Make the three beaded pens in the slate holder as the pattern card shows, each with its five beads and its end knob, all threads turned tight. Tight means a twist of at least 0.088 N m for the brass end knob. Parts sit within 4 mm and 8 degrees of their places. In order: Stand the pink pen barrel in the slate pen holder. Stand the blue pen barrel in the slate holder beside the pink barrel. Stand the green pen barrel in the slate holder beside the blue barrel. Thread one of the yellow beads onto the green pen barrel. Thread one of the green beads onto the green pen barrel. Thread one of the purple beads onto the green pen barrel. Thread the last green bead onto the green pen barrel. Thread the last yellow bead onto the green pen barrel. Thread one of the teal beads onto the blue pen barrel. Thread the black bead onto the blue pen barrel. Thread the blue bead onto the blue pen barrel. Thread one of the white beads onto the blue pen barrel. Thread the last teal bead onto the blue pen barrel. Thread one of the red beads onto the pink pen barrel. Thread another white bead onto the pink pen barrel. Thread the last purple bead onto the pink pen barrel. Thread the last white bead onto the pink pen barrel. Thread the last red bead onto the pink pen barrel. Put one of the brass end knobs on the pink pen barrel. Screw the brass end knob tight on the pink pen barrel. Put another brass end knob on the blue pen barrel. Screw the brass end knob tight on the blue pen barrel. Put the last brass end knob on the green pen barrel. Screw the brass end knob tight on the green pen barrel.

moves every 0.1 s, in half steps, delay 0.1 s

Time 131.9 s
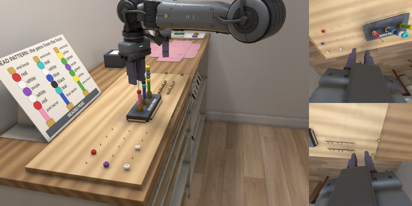C525 R506591572500600500500500600026e573500597 L479584459500600501564500577027e551524405

L500562423
L502560422
L502560422
L499560425
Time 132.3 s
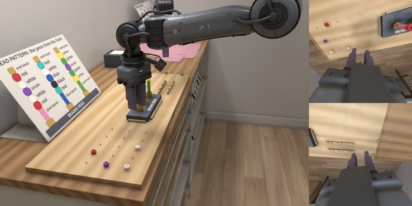C525 R506591572500600500500500600026e573500597 L479598441500600500564500577027e561522410

L500552436
L501542446
L501528462
L499516476
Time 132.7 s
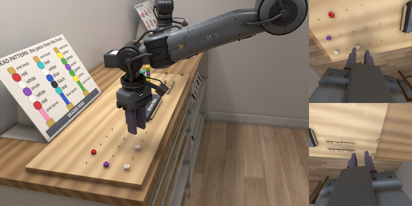C525 R506591572500600500500500600026e573500597 L479607429500600500564500576027e563522413

L499508490
hold
hold
hold
L500516500
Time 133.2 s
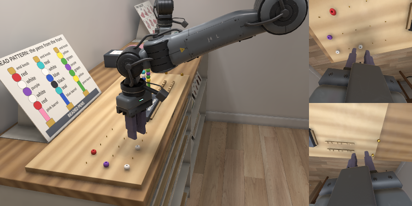C525 R506591572500600500500500600026e573500597 L479608428500600500564500577027e563522413

L500534500
L498544502e482506512
L500546502e480506512
L500536500e485504506
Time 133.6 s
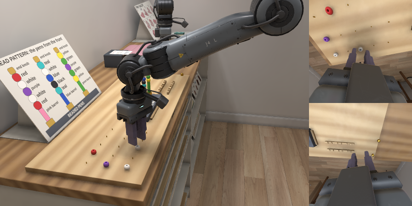C525 R506591572500600500500500600026e573500597 L478616428500600500564500576027e559523415

L500524498
hold
L500502500
L500500500500500500485
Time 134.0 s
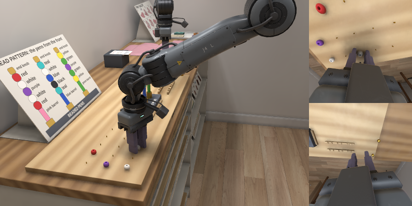C525 R506591572500600500500500600026e573500597 L478620428500600500564500577027e558523416

hold
L500500500
hold
hold
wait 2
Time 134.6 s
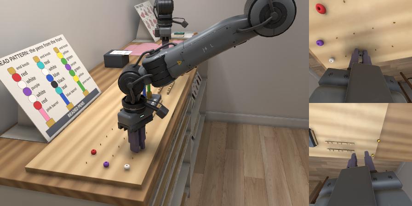C525 R506591572500600500500500600026e573500597 L478620428500600500564500577015e558524416

L500500500500500500496
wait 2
L500476502
L501452508
L500438532
L499430556
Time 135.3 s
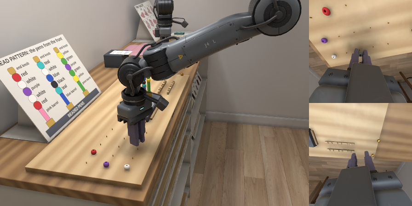C525 R506591572500600500500500600026e573500597 L478611431499600500564500577015e561523414

L499428570
L501432573
L499432572
L499432574
